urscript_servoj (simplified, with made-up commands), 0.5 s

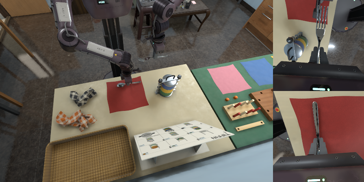R joints 63 5 -105 74 -65 -21 68, 390 27 28, 0 0 -100, 100 0 0, 6. L joints 109 55 -118 125 -74 1 68, 381 216 253, 0 0 -100, -100 0 0, 7. Torso joints 845. Base. Camera 935 -48 844, -49 13 -86, 24 97 1
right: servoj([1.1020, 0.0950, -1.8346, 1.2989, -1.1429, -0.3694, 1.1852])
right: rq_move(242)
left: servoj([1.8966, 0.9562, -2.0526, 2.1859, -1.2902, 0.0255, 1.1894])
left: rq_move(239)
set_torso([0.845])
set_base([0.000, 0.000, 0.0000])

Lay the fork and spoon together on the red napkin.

right: servoj([1.0856, 0.0852, -1.8451, 1.2693, -1.1193, -0.3722, 1.1654])
right: rq_move(255)
left: servoj([1.8966, 0.9573, -2.0527, 2.1858, -1.2900, 0.0259, 1.1880])
left: rq_move(255)
set_base([0.000, 0.000, -0.0002])
